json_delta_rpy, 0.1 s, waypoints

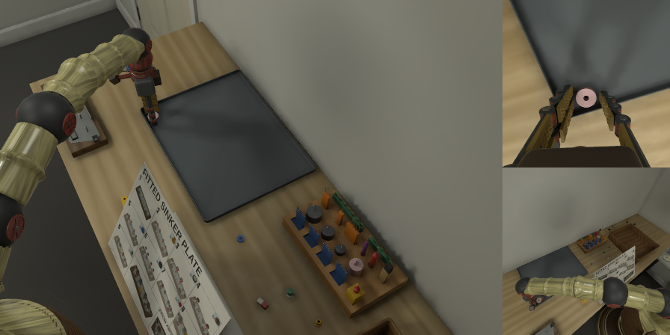R 412 735 25, -1 0 -100, 1 -100 0, 44. Base. Camera 491 -356 1196, 12 57 -81, 98 -22 -1

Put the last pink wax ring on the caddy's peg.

{"arm": {"position": {"x": -0.4, "y": 0.0, "z": -0.7}, "rotation": {"roll": -0.4, "pitch": -0.4, "yaw": -0.7}, "grip": 0.16}, "base": {"forward": 0.4, "left": -0.7, "turn_left": 0.0}}
